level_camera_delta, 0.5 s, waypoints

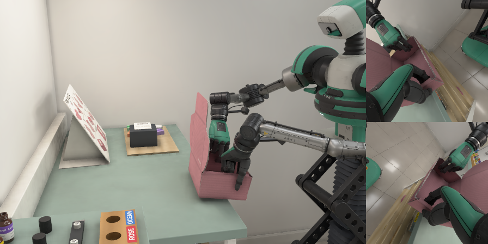R 124 467 1250, -20 97 12, 12 14 -98, 3, tips 16 40 122, 23 58 124, 7 58 123, -10 43 56, -22 41 51. L 159 472 1028, -15 98 -17, 13 -15 -98, 3, tips 15 -38 123, 24 -56 124, 5 -56 122, -10 -44 56, -21 -42 51. Base. Camera 1377, 0 25 97, 100 1 0

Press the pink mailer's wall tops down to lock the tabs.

R496498500465501496497t502530485i498485494m499483490r500500500l500500500 L495497501534499503497t503464480i497514494m500512493r500500501l500500500 B500500500
